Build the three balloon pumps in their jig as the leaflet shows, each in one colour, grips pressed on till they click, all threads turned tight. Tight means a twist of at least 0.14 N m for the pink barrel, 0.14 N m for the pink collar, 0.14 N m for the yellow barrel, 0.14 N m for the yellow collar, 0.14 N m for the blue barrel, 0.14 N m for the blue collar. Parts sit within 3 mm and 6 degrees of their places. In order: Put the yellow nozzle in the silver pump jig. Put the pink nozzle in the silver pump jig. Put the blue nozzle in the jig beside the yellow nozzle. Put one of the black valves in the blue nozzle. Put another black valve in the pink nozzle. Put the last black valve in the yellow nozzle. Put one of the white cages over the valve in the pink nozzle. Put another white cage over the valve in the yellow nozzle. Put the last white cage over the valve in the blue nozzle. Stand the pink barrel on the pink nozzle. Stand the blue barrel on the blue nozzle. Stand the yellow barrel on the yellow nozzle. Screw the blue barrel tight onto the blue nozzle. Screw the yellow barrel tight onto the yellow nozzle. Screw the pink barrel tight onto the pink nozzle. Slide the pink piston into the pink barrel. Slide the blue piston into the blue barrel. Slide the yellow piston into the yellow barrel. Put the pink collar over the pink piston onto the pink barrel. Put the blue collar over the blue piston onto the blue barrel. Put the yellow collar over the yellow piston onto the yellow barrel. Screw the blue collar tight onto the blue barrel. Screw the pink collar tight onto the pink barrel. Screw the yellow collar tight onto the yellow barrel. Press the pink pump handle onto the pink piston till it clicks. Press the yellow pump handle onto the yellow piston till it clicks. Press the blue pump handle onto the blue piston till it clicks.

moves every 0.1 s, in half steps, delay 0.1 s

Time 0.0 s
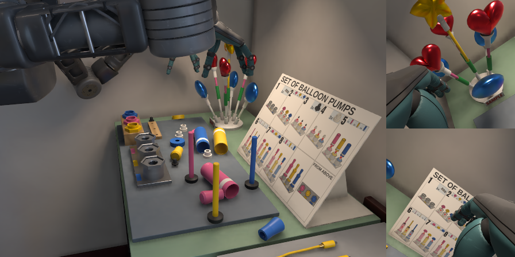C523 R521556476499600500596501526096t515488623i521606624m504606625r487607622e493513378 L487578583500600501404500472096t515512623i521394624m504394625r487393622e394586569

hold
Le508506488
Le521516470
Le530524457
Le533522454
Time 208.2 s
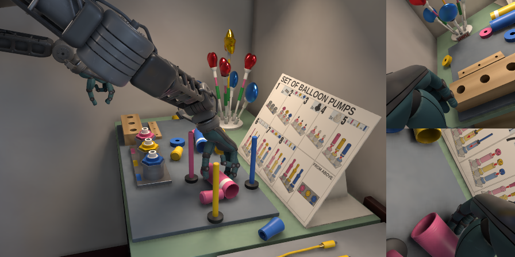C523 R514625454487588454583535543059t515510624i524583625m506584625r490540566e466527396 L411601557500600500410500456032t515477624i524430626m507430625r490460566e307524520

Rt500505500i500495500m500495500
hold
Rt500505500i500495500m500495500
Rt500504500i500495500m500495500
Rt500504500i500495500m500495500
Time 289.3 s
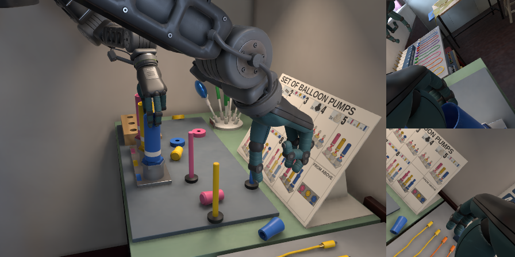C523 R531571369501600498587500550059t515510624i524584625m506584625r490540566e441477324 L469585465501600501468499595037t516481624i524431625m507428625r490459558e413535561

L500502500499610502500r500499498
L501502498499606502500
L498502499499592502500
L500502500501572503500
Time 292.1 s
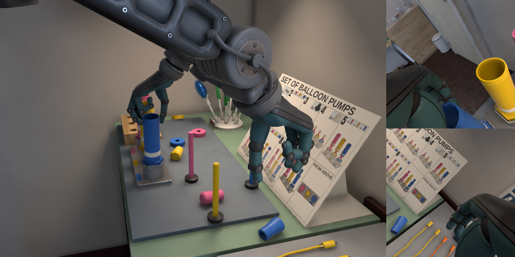C523 R531571369501600498587500550059t515510624i524584625m506584625r490540566e441477324 L469585465499600500600501503037t518481625i524430625m506429625r490457556e446518532

hold
Lt494483496i499508498m500508498
Lt497493499i500503499m500503499
Lt500501500i500499500m500499500
Lt500503500i500497500m500497500
Lt500504500i500495500m500496500
L500500500500500500500t498509500i500487500m500490500r500502504
Lt498506500i500490500m500492500r500503506
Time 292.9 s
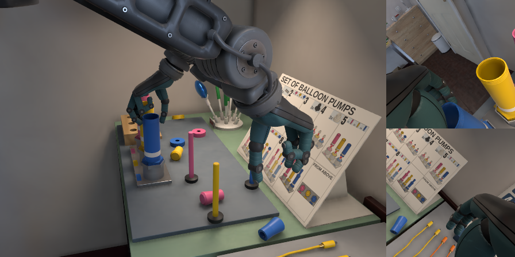C523 R531571369501600498587500550059t515510624i524584625m506584625r490540566e441477324 L469585465499600500600501503045t518485625i524426625m506424625r490457556e446518532

Lt498503500i499494500r500503507
L500498500t498499500r500501506
L501478498500498500500
L503452495499496502500
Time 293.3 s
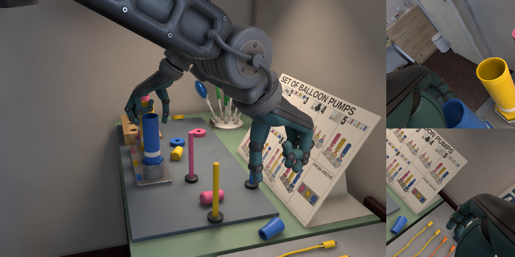C523 R531571369501600498587500550059t515510624i524584625m506584625r490540566e441477324 L469585465499600500600501503058t516490625i524417625m506418625r490460563e446518532

L514438476496482507500i500501500r500500501
L527438453492464516500r500500501
L534442434487450523500e512488470
L536448426483442525500e517476479
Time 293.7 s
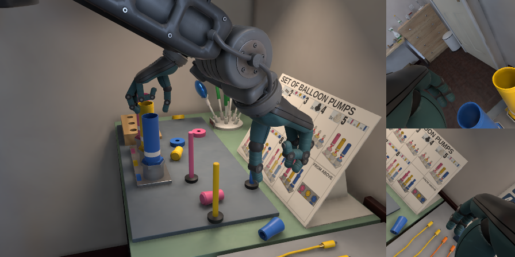C523 R531571369501600498587500550059t515510624i524584625m506584625r490540566e441477324 L471574460494600497599506516056t515489625i523418625m506417625r490460566e448516531

L539452425481440522500e520470492
L539454425479438521500e509484500
L539454425475438519500e495506506
L536454426472438516500e486522511
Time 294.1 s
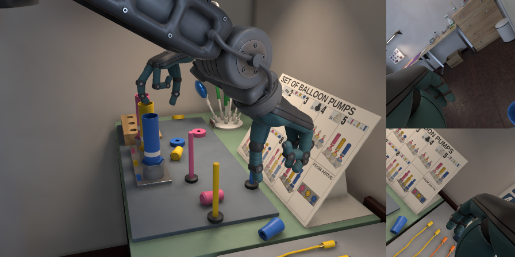C523 R531571369501600498587500550059t515510624i524584625m506584625r490540566e441477324 L479564444484596479582525552056t515489625i523418626m506417625r490460566e451512528

L534454425472438513500e479532516
L533456427471438510500e475536519
L526466442471436504500e466542537
L517478466477434498500
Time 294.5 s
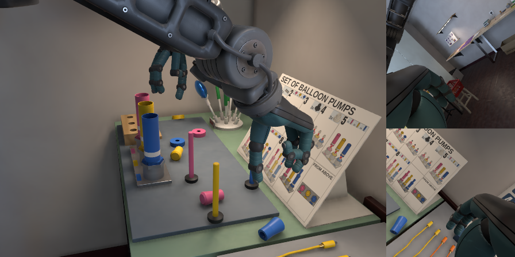C523 R531571369501600498587500550059t515510624i524584625m506584625r490540566e441477324 L487553426490588453546546576056t515489625i523418626m506417625r490460566e446519531

L499500506486432493500
L483518540494434490500
L474524554499442488500
L475520546500454491500
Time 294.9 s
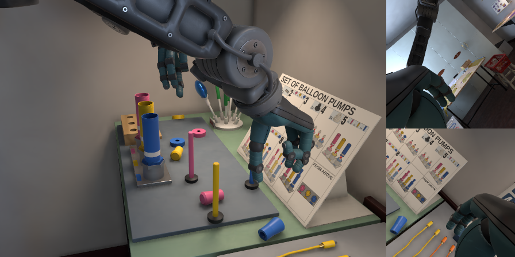C523 R531571369501600498587500550059t515510624i524584625m506584625r490540566e441477324 L488553427514584448515550585056t515489625i523418626m506417625r490460566e438523545

L481514535501464494500
L481516535500466496500e430550526
L481518540503462495500
L479522543504456495500
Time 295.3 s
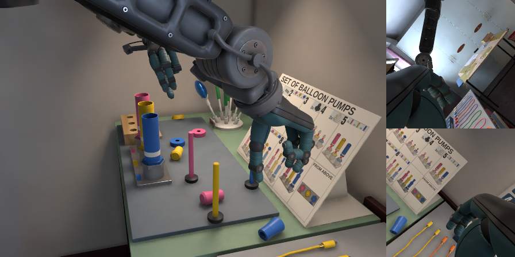C523 R531571369501600498587500550059t515510624i524584625m506584625r490540566e441477324 L485556436533583455493550586056t515489625i523418626m506417625r490460566e428526558

L483524549505450494500
L482528556505444494500
L478532563510438494500
L478530572511434496500
